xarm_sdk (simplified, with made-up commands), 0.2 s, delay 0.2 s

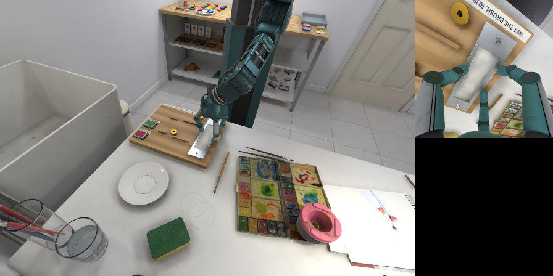R 283 -257 40, 1 0 -100, 53 85 0, 61, tips 0 -42 153, 32 18 152, -33 19 152. Base. Camera 780 -392 539, -67 16 -72, 18 98 5
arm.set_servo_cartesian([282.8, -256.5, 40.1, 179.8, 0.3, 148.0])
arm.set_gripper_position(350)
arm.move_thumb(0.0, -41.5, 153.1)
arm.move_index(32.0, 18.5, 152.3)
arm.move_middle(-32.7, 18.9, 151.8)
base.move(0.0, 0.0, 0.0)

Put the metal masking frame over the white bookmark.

arm.set_servo_cartesian([282.9, -256.8, 40.0, 179.8, 0.3, 148.0])
arm.set_gripper_position(412)
arm.move_thumb(0.0, -44.5, 152.1)
arm.move_index(38.6, 22.5, 152.2)
arm.move_middle(-38.8, 22.5, 152.2)
